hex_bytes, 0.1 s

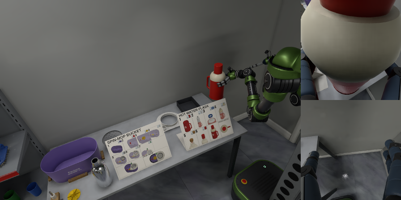R 818 828 1445, -26 64 72, 94 0 34, 126, tips 0 -75 146, 12 74 147, -12 74 147. L 449 867 1331, -91 39 11, 13 1 99, 108, tips 0 62 146, 12 -63 147, -12 -64 147. Base. Camera 1205, -8 60 80, 99 14 0

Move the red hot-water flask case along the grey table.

8008008008008008000008008008008008008008008008006EF7FB86672C80385C42E800800800800800800800800800800800800
